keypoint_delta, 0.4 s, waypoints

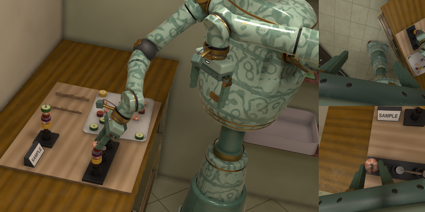R -90 1085 1408, -50 86 -8, -17 0 99, 31. L 217 694 1172, 0 100 0, -59 0 81, 110. Base. Camera 1254, 6 54 84, 99 -12 0

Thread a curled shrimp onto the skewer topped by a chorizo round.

R499515501503501506504501496 L498500499501501501501501501 B500500500
